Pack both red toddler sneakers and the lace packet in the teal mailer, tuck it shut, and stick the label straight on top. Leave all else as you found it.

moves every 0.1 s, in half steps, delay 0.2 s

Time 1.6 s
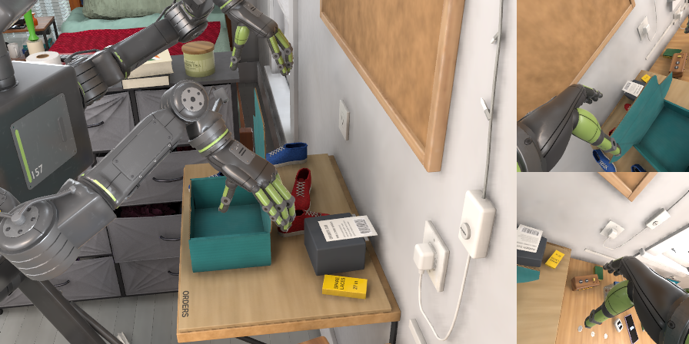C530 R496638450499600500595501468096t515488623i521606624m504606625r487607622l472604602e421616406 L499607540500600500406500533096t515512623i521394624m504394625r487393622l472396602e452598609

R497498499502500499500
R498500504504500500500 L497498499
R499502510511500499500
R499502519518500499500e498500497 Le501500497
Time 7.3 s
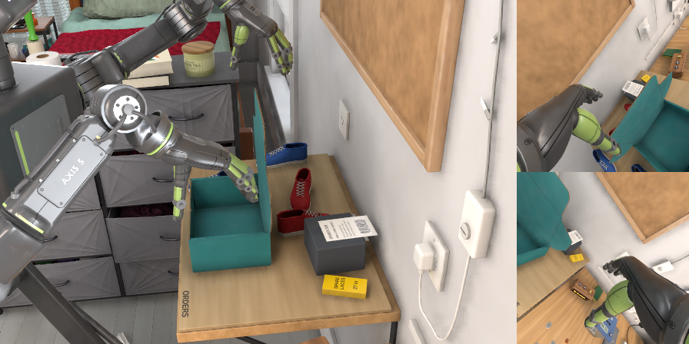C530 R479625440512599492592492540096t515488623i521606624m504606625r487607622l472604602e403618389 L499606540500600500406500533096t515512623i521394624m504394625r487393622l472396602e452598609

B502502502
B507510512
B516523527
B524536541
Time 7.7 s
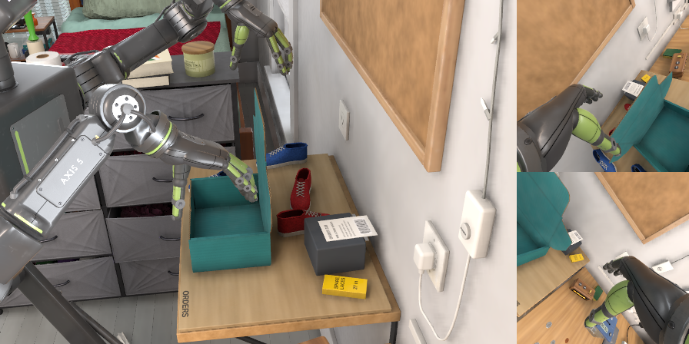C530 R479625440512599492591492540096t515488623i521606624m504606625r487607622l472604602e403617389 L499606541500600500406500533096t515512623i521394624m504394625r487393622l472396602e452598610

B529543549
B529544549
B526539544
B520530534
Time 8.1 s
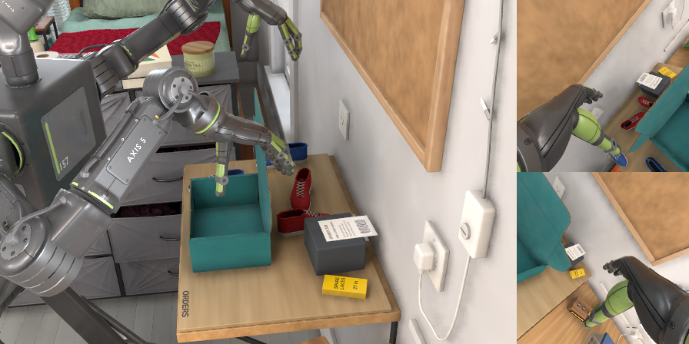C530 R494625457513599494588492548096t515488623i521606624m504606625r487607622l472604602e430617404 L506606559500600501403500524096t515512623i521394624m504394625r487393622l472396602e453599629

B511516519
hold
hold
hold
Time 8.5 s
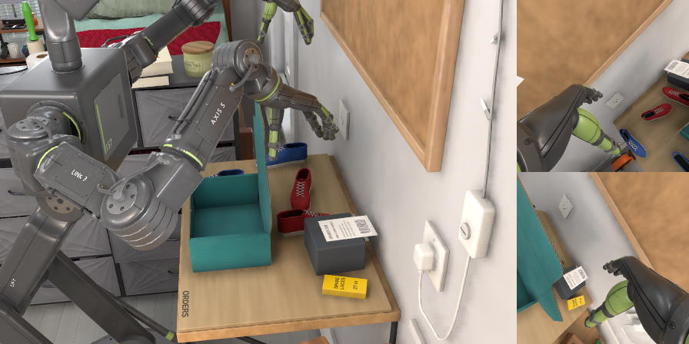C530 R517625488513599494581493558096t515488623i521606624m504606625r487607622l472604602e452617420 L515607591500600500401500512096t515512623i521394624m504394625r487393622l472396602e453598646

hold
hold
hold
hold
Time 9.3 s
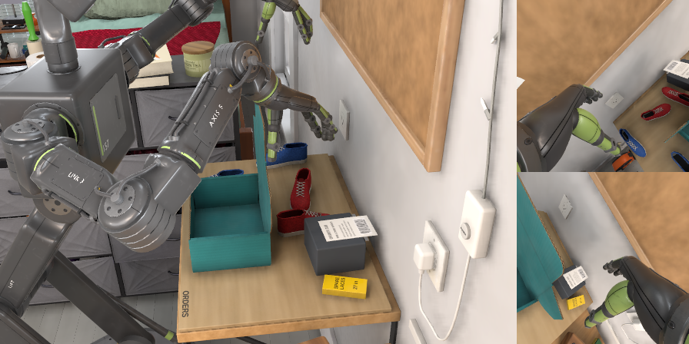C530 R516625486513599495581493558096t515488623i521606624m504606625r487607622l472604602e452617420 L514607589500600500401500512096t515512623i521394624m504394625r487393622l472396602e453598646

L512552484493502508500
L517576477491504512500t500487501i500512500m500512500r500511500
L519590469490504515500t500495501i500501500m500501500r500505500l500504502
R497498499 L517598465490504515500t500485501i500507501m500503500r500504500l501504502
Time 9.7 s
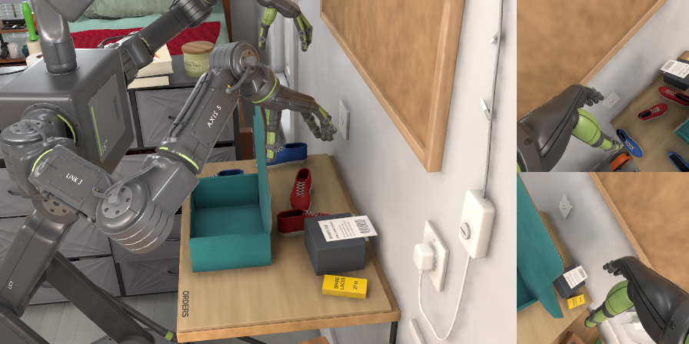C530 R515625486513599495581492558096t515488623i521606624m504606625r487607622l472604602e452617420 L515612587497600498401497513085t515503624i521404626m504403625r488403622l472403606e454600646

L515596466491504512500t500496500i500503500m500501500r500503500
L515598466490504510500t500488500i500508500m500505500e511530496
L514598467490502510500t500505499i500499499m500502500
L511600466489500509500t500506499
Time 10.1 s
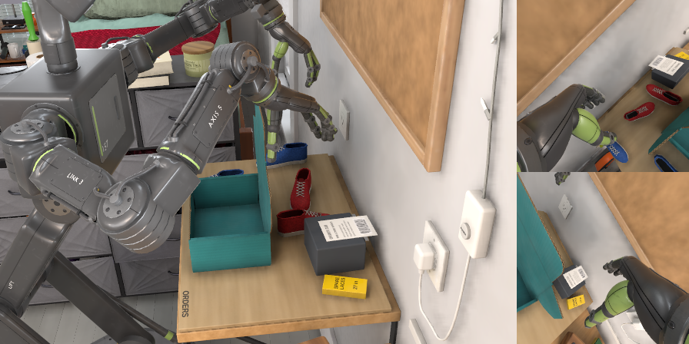C530 R516625486513599495581492558096t515488623i521606624m504606625r487607622l472604602e452617420 L519633580486599491402488517067t515491625i521411626m504408625r488409622l473408608e457608646

L511600466491500508500i500497500
L510600469491500505500
L508598470491500505500
L504594475492500502500e510534490
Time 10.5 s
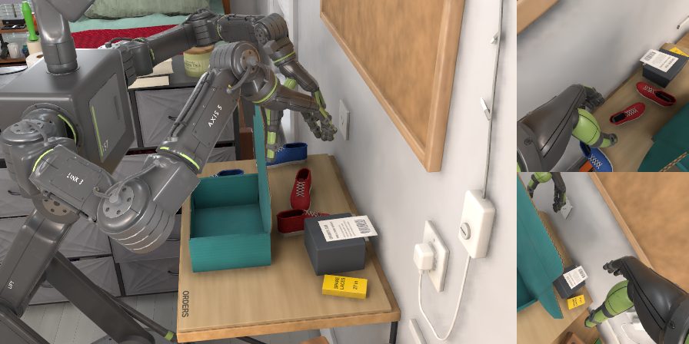C530 R515625486513599495581492558096t515488623i521606624m504606625r487607622l472604602e452617420 L522655572479596484404482519070t515495624i521410625m504410625r488410622l473408608e460615644

L503588480494500501500e508528491
L500568488
L499544494
L498520497
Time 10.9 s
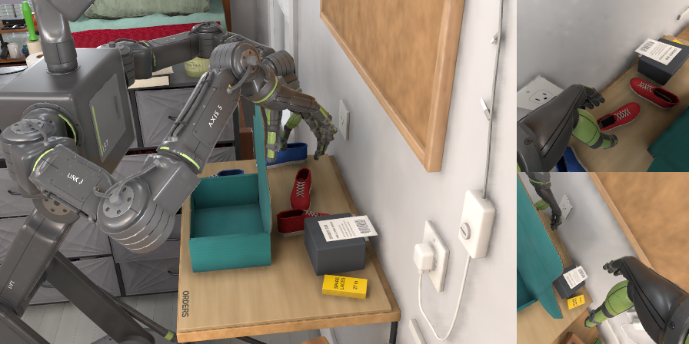C530 R516625486513599495581492558096t515488623i521606624m504606625r487607622l472604602e452617420 L524676567476595479404480521071t515496624i521410626m504410625r488410622l473408608e462623642

hold
hold
hold
hold
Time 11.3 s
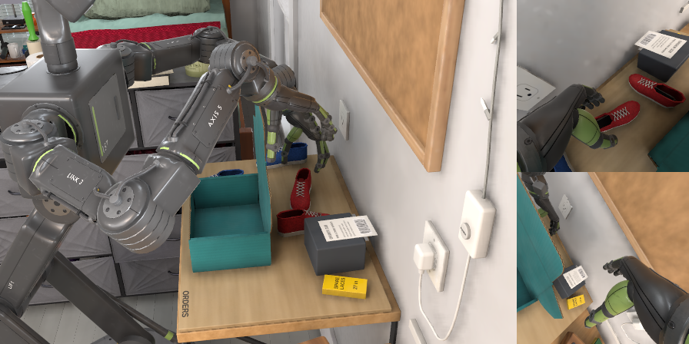C530 R515625486513599495581492558096t515488623i521606624m504606625r487607622l472604602e452617420 L524682566476595479404480521071t515496624i521410626m504410625r488410622l473408608e462625641

hold
L498494501
hold
L497496499
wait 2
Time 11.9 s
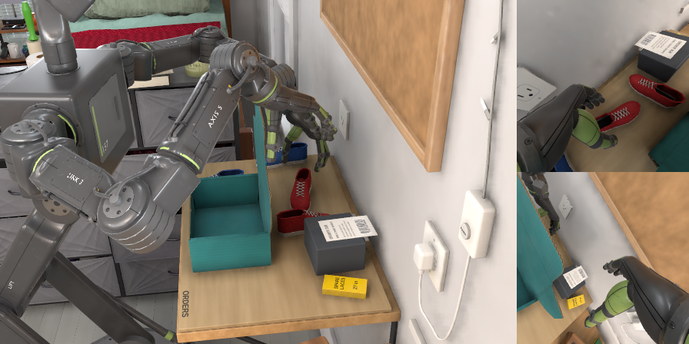C530 R515625486513599495581492558096t515488623i521606624m504606625r487607622l472604602e452617420 L524682566476595479404480521071t515496624i521410626m504410625r488410622l473408608e462625641

L497516499t500494500i500504500m500505500r500505500l500507501
L496536498l500508501
L496552498500498500500t500495500i500504500m500505500r500505500l500507501
L497556499t500495500i500504500m500505500r500505500l500505500
L497546499t500495500i500504500m500505500r500505500l500505500
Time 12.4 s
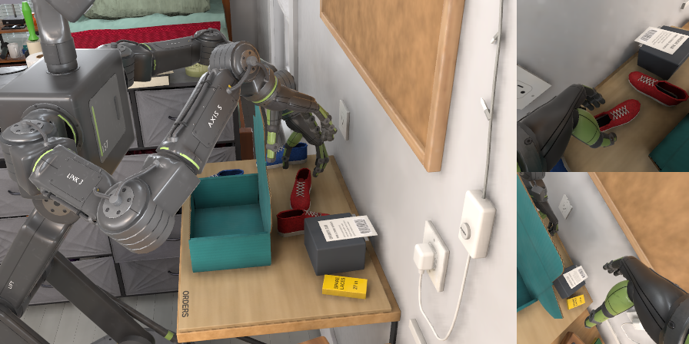C530 R515625486513599495581492558096t515488623i521606624m504606625r487607622l472604602e452617420 L523687566476595479404480521062t515491624i521414626m504414625r488414622l473416609e462627641

L497532499i500505500m500505500r500505500l500504500
L497514499t500496500i500505500m500505500r500505500l500505500
Lt500496500i500505500m500505500r500505500l500505500
L499498498t500496500i500505500m500505500r500505500l500504500
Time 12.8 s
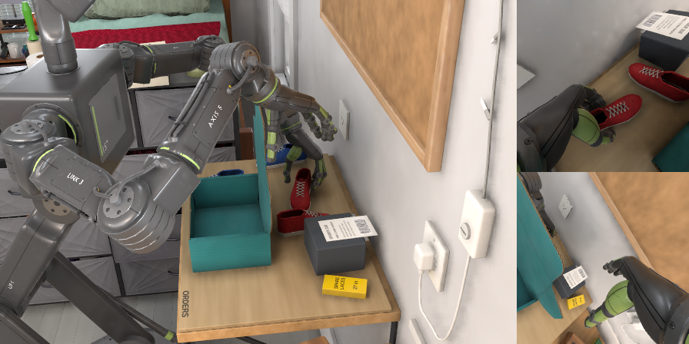C530 R516625486513599495581492558096t515488623i521606624m504606625r487607622l472604602e452617420 L523697566476595478404480520052t515486624i521419626m504420625r488420622l473421609e463631640

Lt500496500i500505500m500505500r500505500l500505500
Lt500496500i500505500m500505500r500505500l500505500
Lt500496500i500506500m500505500r500505500l500505500
Lt500496500i500506500m500506500r500505500l500505500
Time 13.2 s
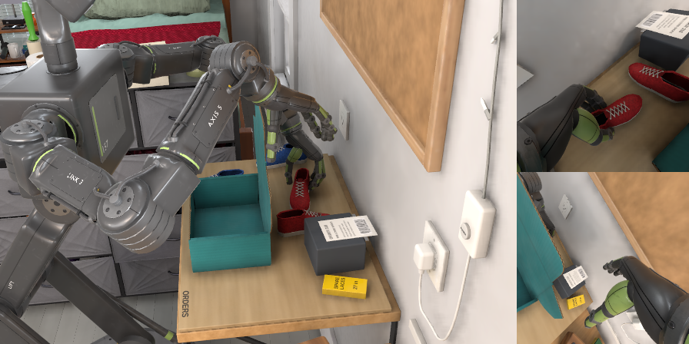C530 R515625486513599495581492558096t515488623i521606624m504606625r487607622l472604602e452617420 L523697565476595478404480520042t515482624i521425626m504426625r488425622l473427609e463631640

L497498499t500501500i500506500m500503500r500505500l500505500
Li500506500m500500499r500506500l500505500
Lt500495499i500502499m500502499r500501500l500502500
Lt500488498i500502499m500503499r500501499
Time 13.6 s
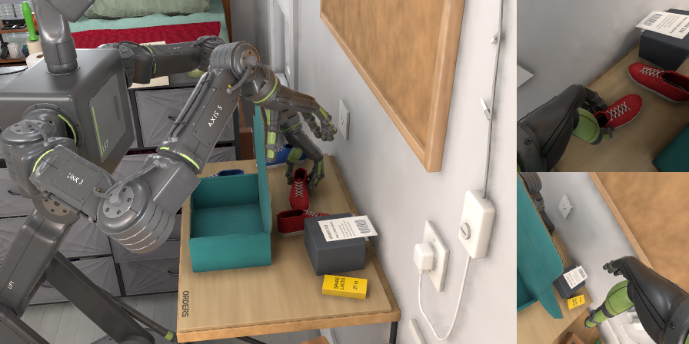C530 R515625486513599495581492558096t515488623i521606624m504606625r487607622l472604602e452617420 L523697565476595478404480520035t516481625i521432626m504431626r488432622l473434609e463631640

Lt501482497i500504498m500504499r500502499
L498494501i500507498m500504499r500502499
L497478502t500485497i500508498m500505499
L496456505
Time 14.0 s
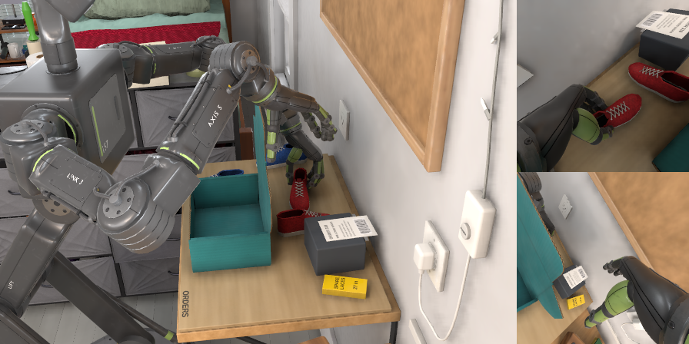C530 R515625486513599495581492558096t515488623i521606624m504606625r487607622l472604602e452617420 L523697565476595478404480520031t516478624i521432625m504431625r487432622l473436609e463631640

L493428516498500497500e486466520
L488408527497500495500
L483400539497500495500
L478402547497502495500
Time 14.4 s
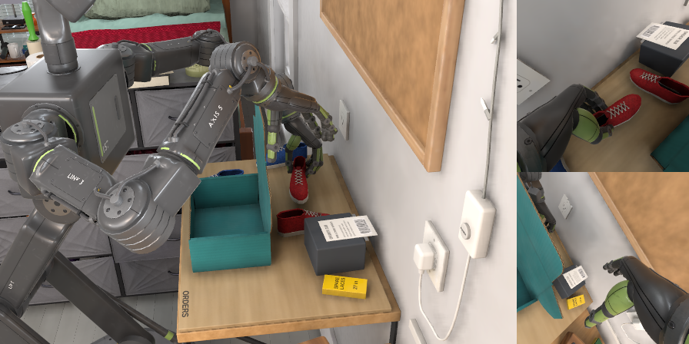C530 R516625486513599495581492558096t515488623i521606624m504606625r487607622l472604602e452617420 L523686568478595478404482520029t516476624i521433625m504432625r487432621l473436609e461628642

L478404554498502492500
L477408557498500492500
L478408558495500491500
L475410558495502491500t499489497m500505498
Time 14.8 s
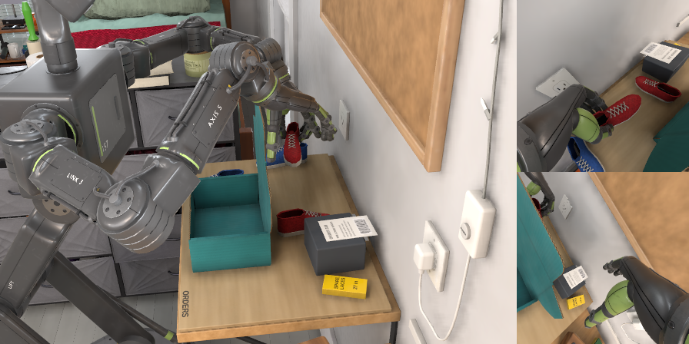C530 R515625486513599495581492558096t515488623i521606624m504606625r487607622l472604602e452617420 L519665579483595476403488521028t516476624i521433625m504432625r487433621l473436609e451621651

L468410557496502493500
L461412549497502495500
L449412531496502498500
L435418511495504503500
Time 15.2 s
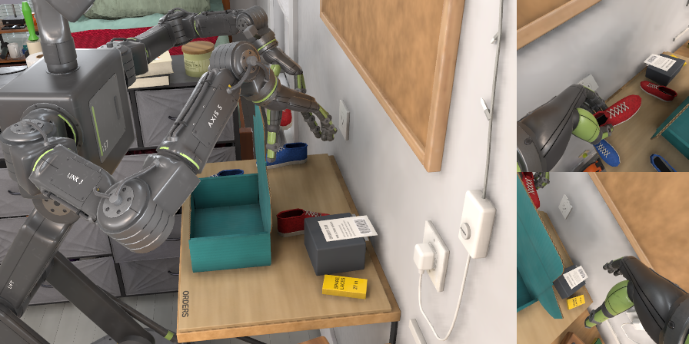C530 R515625486513599495581492558096t515488623i521606624m504606625r487607622l472604602e452617420 L514649590488595473403494522027t515475624i521434625m504433625r487433621l473436609e438617657

L425438481494506510500
L420458451495506516500
L422478431497506520500
L425492421498506522500e528482489
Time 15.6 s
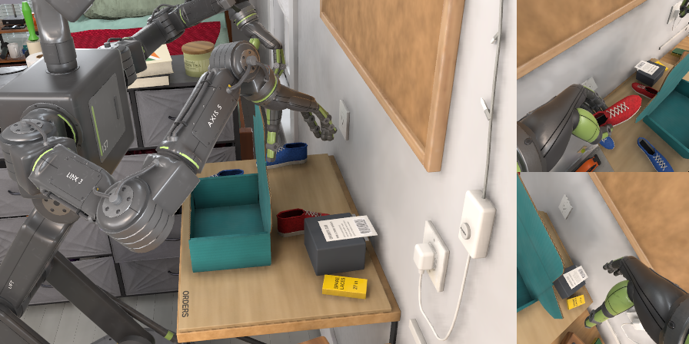C530 R515625486513599495581492558096t515488623i521606624m504606625r487607622l472604602e452617420 L499631592484594469403492525027t515475623i521434625m504433625r487433621l473436609e431615660

L430504418498506522500e536484487
L433510414499506519500e546486481
L435518413499506519500
L438522411500504516500t500489498i499508498m500505498r500502500l500501500
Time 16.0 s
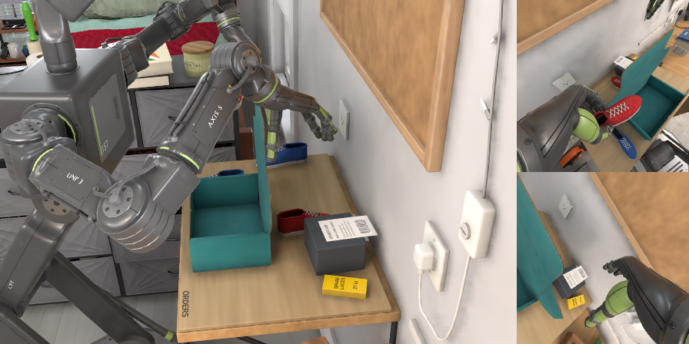C530 R516625486513599495581492558096t515488623i521606624m504606625r487607622l472604602e452617420 L483630575469590469407478529027t515475623i521434625m504433625r487433621l473435609e436612658

L445530411501504513500
L451540413500504509500
L464554419504504502500e570494449
L478570425506502494500e571496439
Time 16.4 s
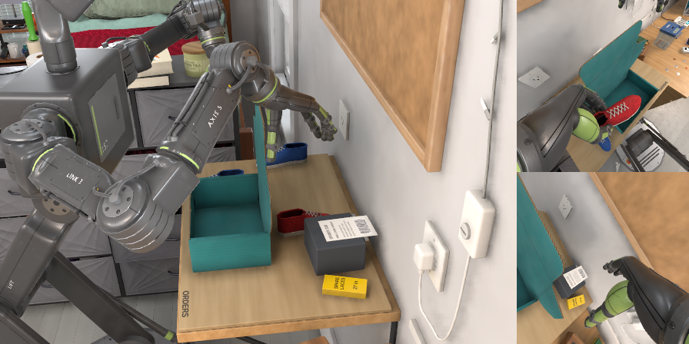C530 R515625486513599495581492558096t515488623i521606624m504606625r487607622l472604602e452617420 L470636556458586471411468532026t515475624i520434625m504433624r487434622l472436609e449610651

L497580437508500486500
L508588449510500481500
L512590461509500479500
L513584470506498483500
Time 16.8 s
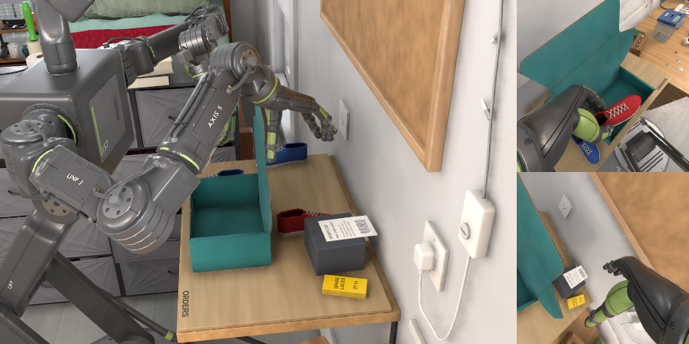C530 R515625485513599495581492558096t515488623i521606624m504606625r487607622l472604602e452618420 L467650542461589476410470532026t515475624i520434625m504434624r487434622l472436609e464609639

L508568482505498488500m501505499r501502499
L505544493
L502520499500500496500
hold
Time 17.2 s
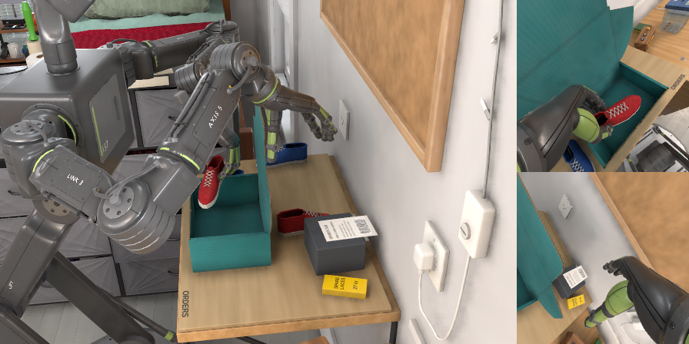C530 R516625485513599495581492558096t515488623i521606624m504606625r487607622l472604602e452617420 L470670535472594481407479530026t515475624i520435625m504434625r488434621l472436609e473617629

L498498501
hold
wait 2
L498500501
hold
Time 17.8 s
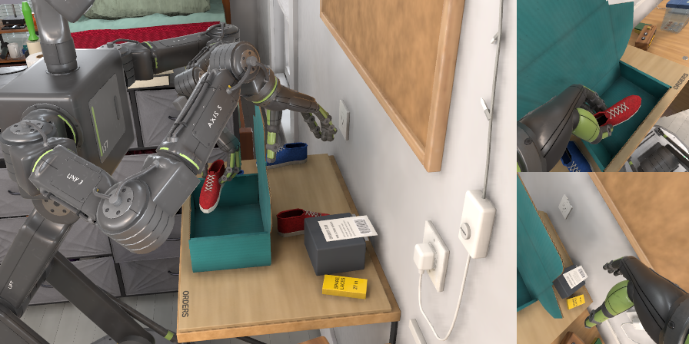C530 R515625485513599495581492558096t515488623i521606624m504606625r487607622l472604602e452617420 L470671535474595481407480531026t515475624i520435625m504434625r488434621l472436609e474620629

Lt501488498i500506499r500501500
hold
hold
hold
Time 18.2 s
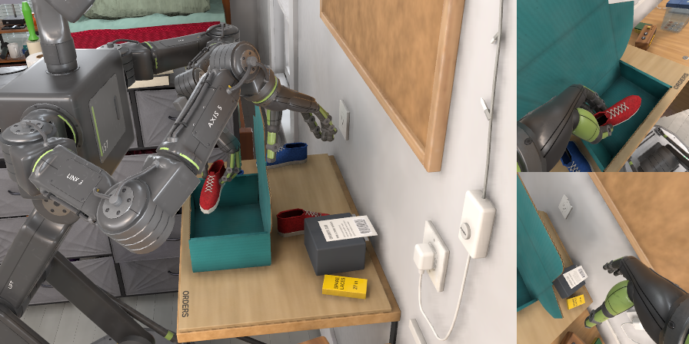C530 R515625485513599495581492558096t515488623i521606624m504606625r487607622l472604602e452617420 L470672535474595481407480531026t515475624i520435625m504434625r488434621l472436609e474620629

L500518500
L500542500500502500500e499518498
L500562500500504500500e497532499
L502572499500504500500
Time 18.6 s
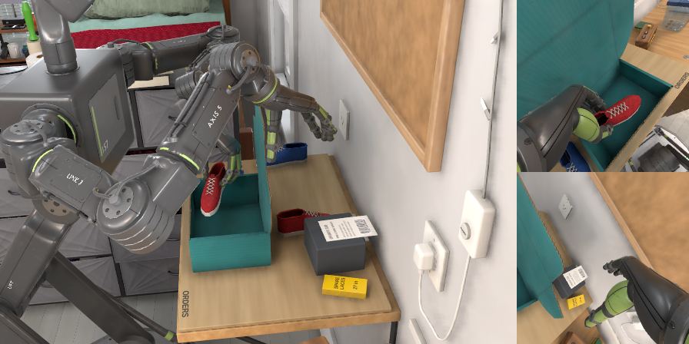C530 R515625485513599495581492558096t515488623i521606624m504606625r487607622l472604602e452617420 L471675535473594481407480531026t516475624i520434625m504434625r488434621l472436609e474621629

L502574499500504500500
L499568498
L499550498
L498530501
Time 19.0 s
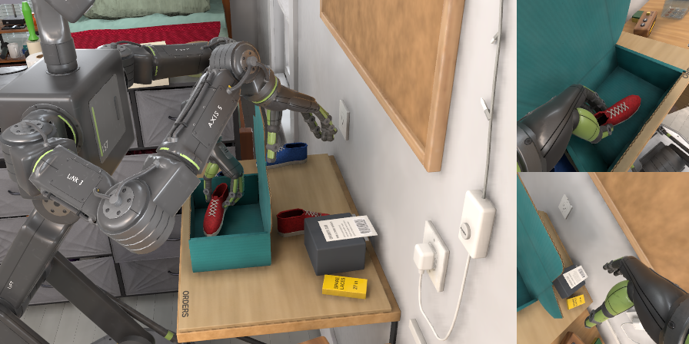C530 R515625485513599495581492558096t515488623i521606624m504606625r487607622l472604602e452618420 L471690535472594482408480534026t516475624i520434626m504434625r488434621l472436609e473629629

L498514501
L498504501
hold
hold
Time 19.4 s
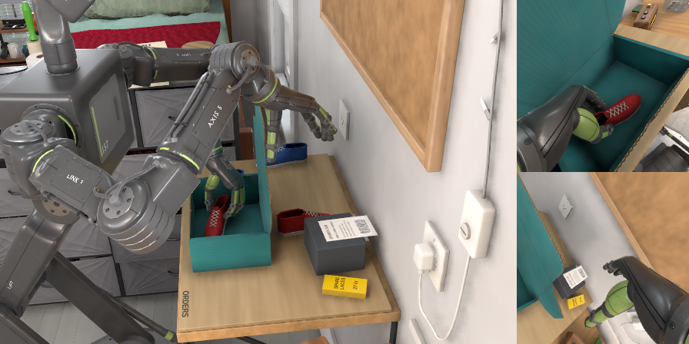C530 R515625486513599495581492558096t515488623i521606624m504606625r487607622l472604602e452618420 L471696535473594482408480534026t516475624i520434625m504434625r488434621l472436609e472635628

Lt499494499i500504499m500502499
L498498501t499500500i500499500m500499500r500499500
Lt500502500i500498500m500498500r500498500l500498500
Lt500504500i500496500m500496500r500495500l500495500
Lt500510500i500488500m500490500r500489500l500487501
Lt500513500i500485500m500487501r500489500l500485500
Lt500508500i500490500m500490500r500490500l501488499
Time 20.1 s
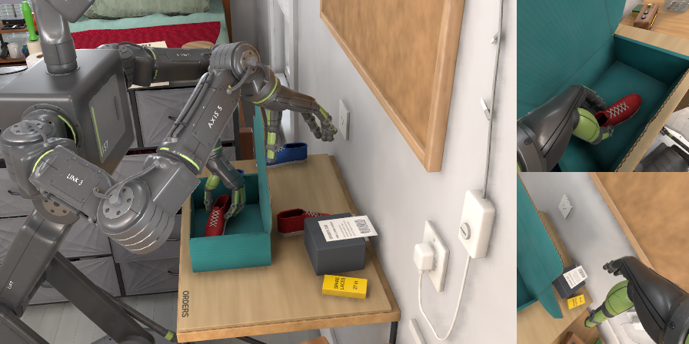C530 R515625485513599495581492558096t515488623i521606624m504606625r487607622l472604602e452618420 L471696535473594482408480534033t516479624i521431626m504430625r488430621l472433609e472635628

Ll500492499
Lt499500500
hold
hold
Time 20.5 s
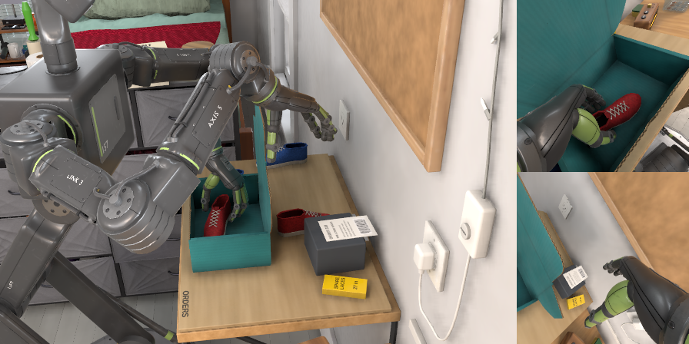C530 R515625485513599495581492558096t515488623i521606624m504606625r487607622l472604602e452618420 L471696535473594482408480534055t516488624i521419626m504419625r488419621l473418609e472635628

L499496498
L499480498500502500500
L497454499e507466501
L496428500498502501500e506448503
L495404496498504501500
L493390492498506504500
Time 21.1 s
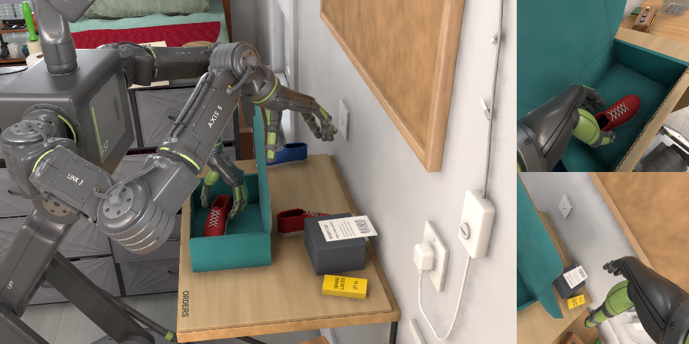C530 R515625486513599495581492558096t515488623i521606624m504606625r487607622l472604602e452617420 L471692535473594482408480535055t515488625i521419626m504418625r488418621l472416609e472632628

L492386491496508505500
L492388491496510505500
L491388489496512505500
L490390487494514506500e494438497
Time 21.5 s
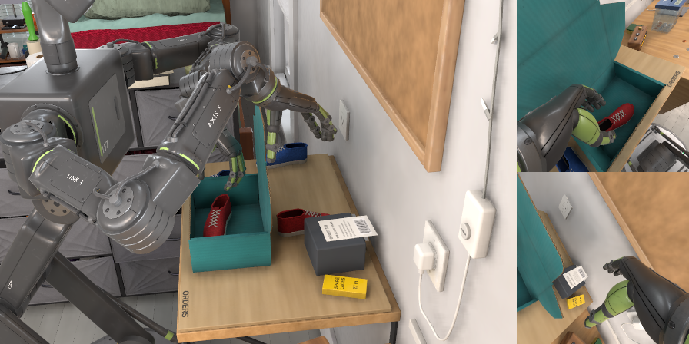C530 R515625485513599495581492558096t515488623i521606624m504606625r487607622l472604602e452618420 L470670533470593481410479538055t515488625i521419626m504418625r488418621l472416609e473618629

L489388485492514507500
L494388490491514505500
L502388496489514501500
L517390506487514498500
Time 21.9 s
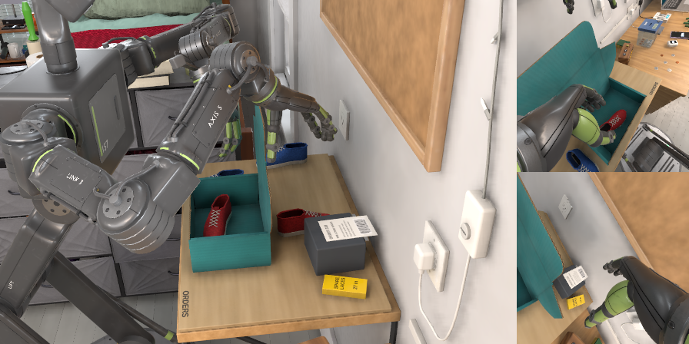C530 R515625485513599495581492558096t515488623i521606624m504606625r487607622l472604602e452617420 L469649531466592480414478546055t515488625i521419626m504418625r488418621l472416609e472605629

L531396519484516493500
L546408532480516486500
L562424545478514482500
L574442554478512478500
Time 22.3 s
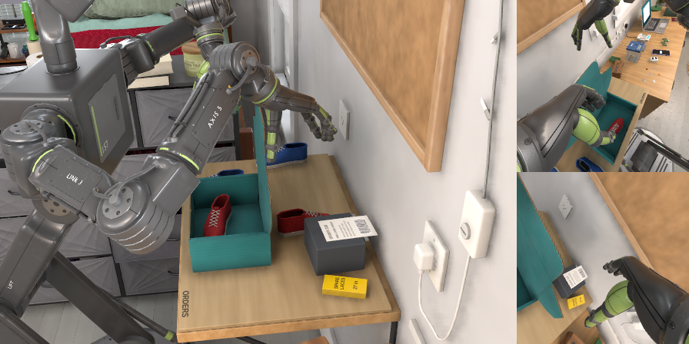C530 R515625485513599495581492558096t515488623i521606624m504606625r487607622l472604602e452617420 L472622531464590476420484558055t515488625i521419626m504418625r488418621l472416609e469600631

L579460559476512474500
L585484557476514474500e466542542
L589508551477516476500
L583538533482520480500
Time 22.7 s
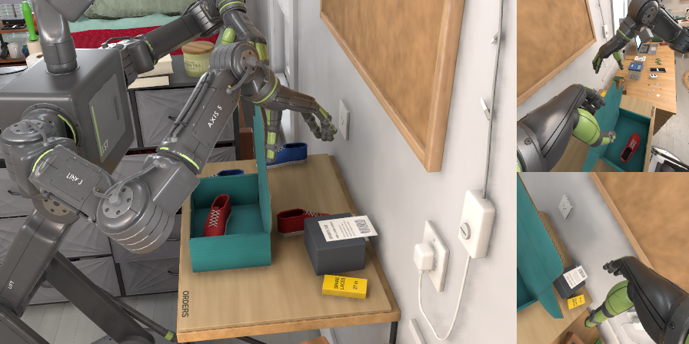C530 R515625486513599495581492558096t515488623i521606624m504606625r487607622l472604602e452617420 L488609542476590463426507567055t515488625i521419626m504418625r488418621l472416609e463606640

L569568509486526487500
L552590487493528495500
L536600475497526499500
L522602467501524502500
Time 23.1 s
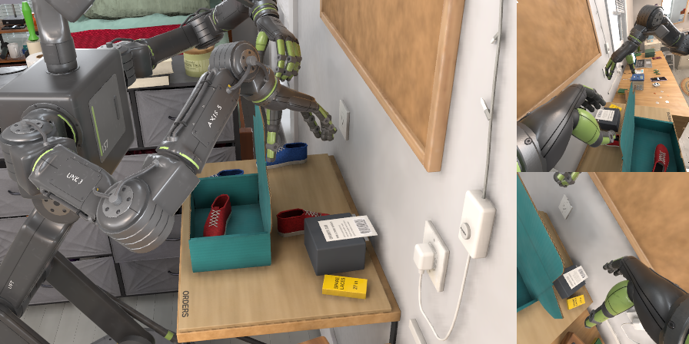C530 R515625486513599495581492558096t515488623i521606624m504606625r487607622l472604602e452617420 L507617549481587454439526575055t515488625i521419626m504418625r488418621l472416609e461617643

L512602461503524505500e531538462
L509600458504522507500
L510602460505522504500
L508606461505522504500
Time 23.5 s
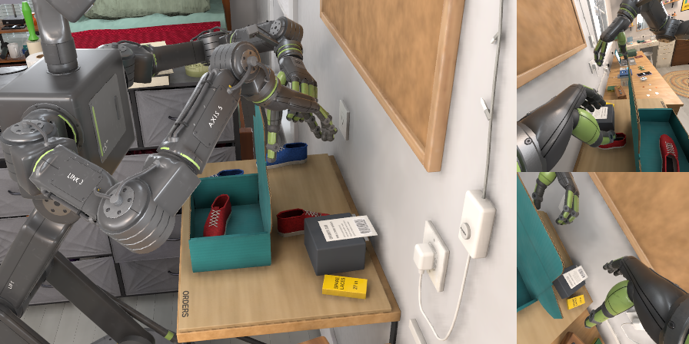C530 R516625486513599495581492558096t515488623i521606624m504606625r487607622l472604602e452617420 L512637544472586457452526584055t515488625i521419626m504418625r488418621l472416609e467627636

L508604461504520507500
L507600464504518507500
L507596468503516505500e520536443
L503580477503512501500
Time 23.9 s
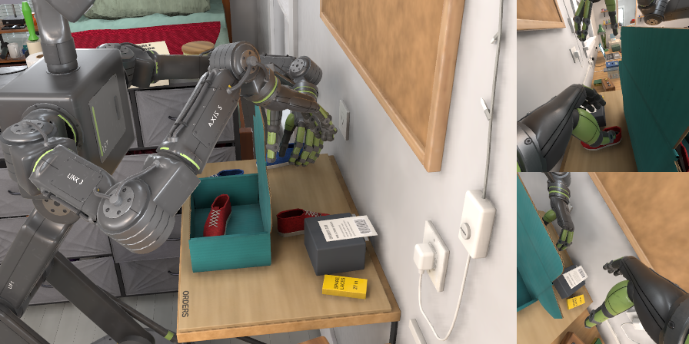C530 R516625486513599495581492558096t515488623i521606624m504606625r487607622l472604602e452617420 L514663534460585466467521592055t515488625i521419626m504418625r488418621l472416609e473637625

L501558486503508501500
L499534494
L497514499
L498500501
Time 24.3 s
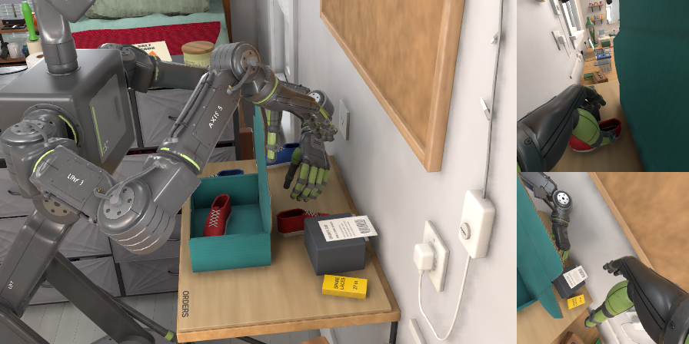C530 R516625485513599495581492558096t515488623i521606624m504606625r487607622l472604602e452617420 L515679529455585472475518595055t515488625i521419626m504418625r488418621l472416609e476644615

hold
hold
hold
L499516498
L499536498
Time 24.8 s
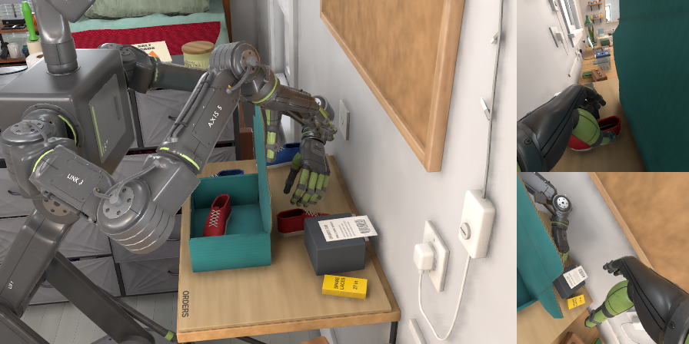C530 R515625485513599495581492558096t515488623i521606624m504606625r487607622l472604602e452617420 L515682529455585473476518595055t515488625i521419626m504418625r488418621l472416609e476645614

L498552497
L500554496
L497546495
L498532497
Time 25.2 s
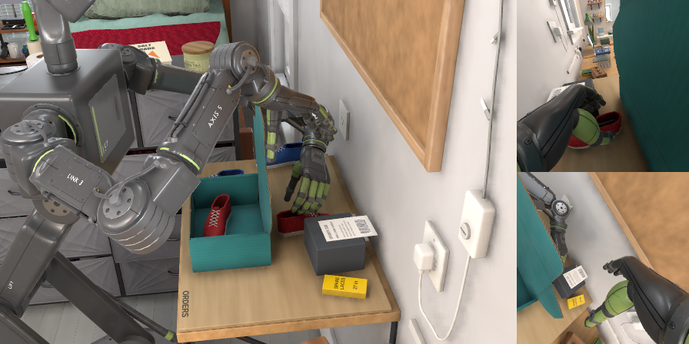C530 R515625485513599495581492558096t515488623i521606624m504606625r487607622l472604602e452617420 L516689529454585473476518595055t515488625i521419626m504418625r488418621l472416609e476648612

L499514498
L497502499
hold
hold
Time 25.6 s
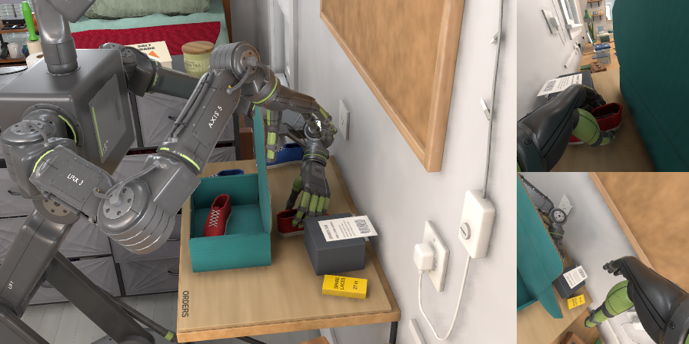C530 R515625485513599495581492558096t515488623i521606624m504606625r487607622l472604602e452617420 L516697528454585473476517595055t515488625i521419626m504418625r488418621l472416609e475652610

L498498501t500494500i500505500m500505500r500505500l500505500
hold
Li500505500m500505500r500505500l500505500
Lt500496500i500506500m500505500r500505500l500505500
L498498501t500496500i500506500m500504500r500505500l500505500
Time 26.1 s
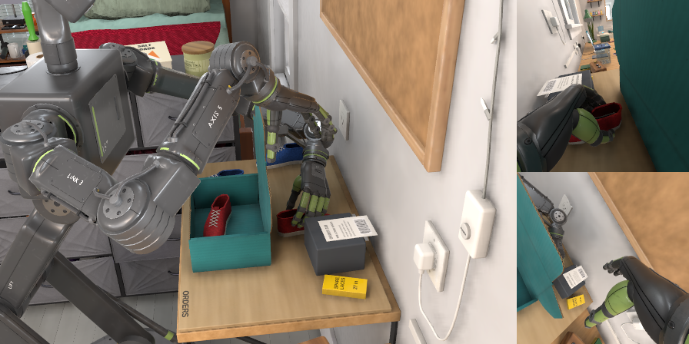C530 R515625485513599495581492558096t515488623i521606624m504606625r487607622l472604602e452617420 L516697528455585473476517595047t515484625i521422626m504422625r488422621l472420609e475652610

Lt500496500i500506500m500504500r500505500l500505500
Lt500496500i500506500m500504500r499500500l500505500
Lt500495500i500506500m500504501l500505500
Lt500500499i500502500m500504501r500498500l501500500
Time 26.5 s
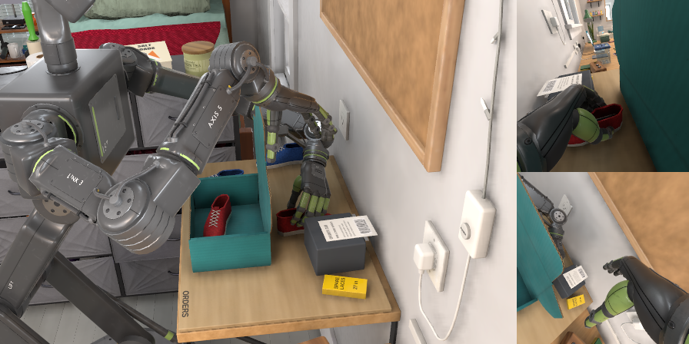C530 R515625485513599495581492558096t515488623i521606624m504606625r487607622l472604602e452617420 L516697528455585473476518595038t515480625i521428626m504427625r488427621l472425609e475652610

Lm500505500l500499500
Lt500497499i500503499m500501499l500501500
Lt500491499i500506499m500501499r500501500l499500500
Lt501485498i500508498m500502499l500501500
